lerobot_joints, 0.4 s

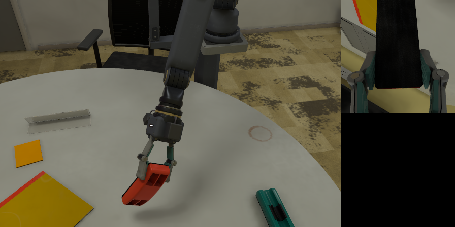R joints 24 49 -9 102 -22 -14 -22, 616 -294 163, 59 -33 -74, -14 86 -50, 52. Camera 1088 -329 744, -76 12 -64, 16 99 0
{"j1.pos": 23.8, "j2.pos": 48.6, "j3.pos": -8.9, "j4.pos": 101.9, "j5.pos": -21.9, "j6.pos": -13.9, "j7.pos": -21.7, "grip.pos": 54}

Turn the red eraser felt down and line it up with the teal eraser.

{"j1.pos": 31.4, "j2.pos": 56.9, "j3.pos": 7.8, "j4.pos": 100.6, "j5.pos": -23.7, "j6.pos": -37.2, "j7.pos": -7.0, "grip.pos": 45}
